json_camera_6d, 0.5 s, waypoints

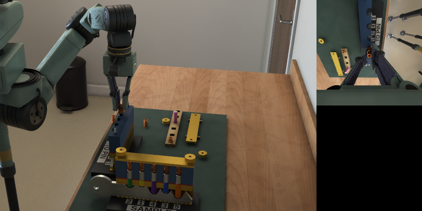R -107 -8 1310, -2 90 44, -99 -8 12, 11. Base. Camera 744, 2 -90 -44
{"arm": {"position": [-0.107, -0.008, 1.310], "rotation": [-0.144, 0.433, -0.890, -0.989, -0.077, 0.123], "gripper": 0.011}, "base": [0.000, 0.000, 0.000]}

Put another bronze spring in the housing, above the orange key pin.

{"arm": {"position": [-0.107, -0.001, 1.313], "rotation": [-0.149, 0.435, -0.888, -0.989, -0.076, 0.129], "gripper": 0.009}, "base": [0.000, 0.000, 0.000]}
